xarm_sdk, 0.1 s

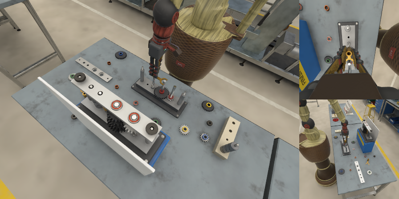R 425 -47 179, 0 -1 -100, -100 0 0, 20. Base. Camera 839 164 675, -46 -24 -86, -58 81 8
arm.set_servo_cartesian([425.4, -47.0, 179.1, 179.8, -0.3, -89.8])
arm.set_gripper_position(127)
base.move(0.0, 0.0, 0.0)

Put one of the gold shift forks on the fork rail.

arm.set_servo_cartesian([425.0, -47.1, 168.9, 179.8, -0.3, -89.8])
arm.set_gripper_position(0)
base.move(0.2, 0.2, 0.0)
